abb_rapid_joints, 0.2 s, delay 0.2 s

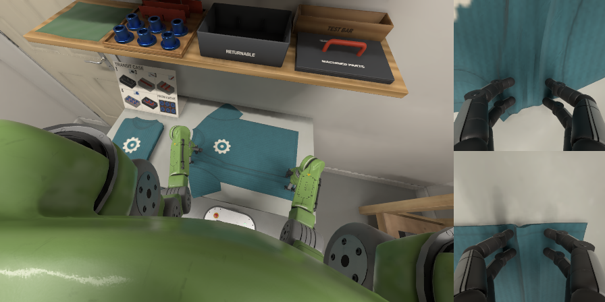R joints 12 -27 54 56 149 100 -43, 402 -268 16, 0 0 -100, -100 0 0, 49, tips 18 -33 147, 18 32 146, -18 32 146, -18 -31 146. L joints 22 -9 20 79 36 -110 13, 402 328 16, 0 -1 -100, -100 0 0, 49, tips 18 33 147, 18 -32 146, -18 -32 146, -18 31 146. Torso joints 838. Base. Camera 90 17 864, 43 12 -90, 27 -96 0
T_ROB_R: MoveAbsJ [12.3,-27.4,54.3,55.8,149.3,99.5,-43.0], vmax, fine, tool0;
T_ROB_R: g_MoveTo 48.9;
T_ROB_R: Set_thumb [18.4,-33.0,146.5];
T_ROB_R: Set_index [18.4,31.8,146.0];
T_ROB_R: Set_middle [-18.4,31.8,146.1];
T_ROB_R: Set_ring [-18.4,-31.5,146.1];
T_ROB_L: MoveAbsJ [22.3,-9.0,20.2,79.4,36.2,-110.4,13.4], vmax, fine, tool0;
T_ROB_L: g_MoveTo 48.9;
T_ROB_L: Set_thumb [18.4,33.0,146.7];
T_ROB_L: Set_index [18.4,-31.9,146.3];
T_ROB_L: Set_middle [-18.4,-32.0,146.1];
T_ROB_L: Set_ring [-18.4,31.5,146.4];
Set_torso [838.0];
Set_base [0.0,0.0,0.0];

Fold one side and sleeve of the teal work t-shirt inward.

T_ROB_R: MoveAbsJ [12.3,-27.1,54.0,55.5,149.4,99.2,-42.9], vmax, fine, tool0;
T_ROB_R: g_MoveTo 35.4;
T_ROB_R: Set_thumb [18.4,-23.8,144.7];
T_ROB_R: Set_index [18.4,19.8,143.4];
T_ROB_R: Set_middle [-18.4,19.4,143.5];
T_ROB_R: Set_ring [-18.4,-19.3,143.4];
T_ROB_L: MoveAbsJ [22.3,-8.8,20.0,79.1,36.0,-110.1,13.4], vmax, fine, tool0;
T_ROB_L: g_MoveTo 29.6;
T_ROB_L: Set_thumb [18.4,21.4,143.7];
T_ROB_L: Set_index [18.4,-16.1,142.6];
T_ROB_L: Set_middle [-18.4,-16.4,142.4];
T_ROB_L: Set_ring [-18.4,14.6,142.2];
